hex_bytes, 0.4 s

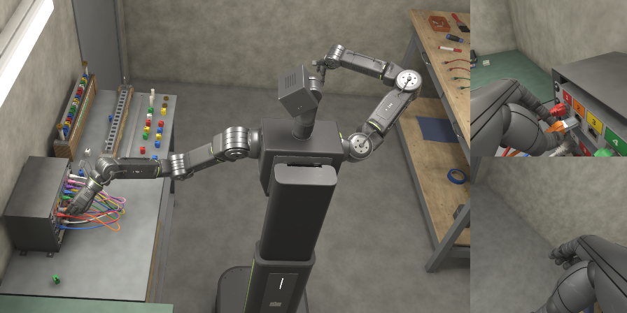R 465 1234 1714, 0 100 0, -2 0 100, 81, tips 13 -10 103, 18 89 104, 3 90 105, -11 90 102, -24 88 86. L -475 1422 1089, -62 79 -3, 13 15 98, 3, tips 13 -28 104, 13 -50 106, 5 -37 56, -8 -35 50, -18 -34 45. Base. Camera 1588, 6 71 70, 100 -8 0

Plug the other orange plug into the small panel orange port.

8008008008008008000008008008008008008008008008008008008008008008008388058287EC8037E9FFF800800800800800800800800800800800800800800800800800800
